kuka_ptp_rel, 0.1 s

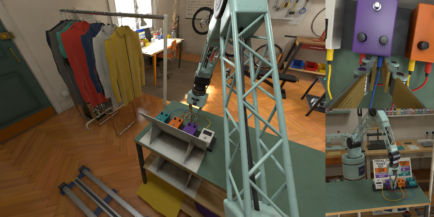R joints 21 46 105 6 36 23, 712 -235 57, -9 10 -99, 75 66 0, 12. Torso joints 155. Base. Camera 62 185 777, 75 -23 -62, -29 -96 0

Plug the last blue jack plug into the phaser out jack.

GRIP(24.6)
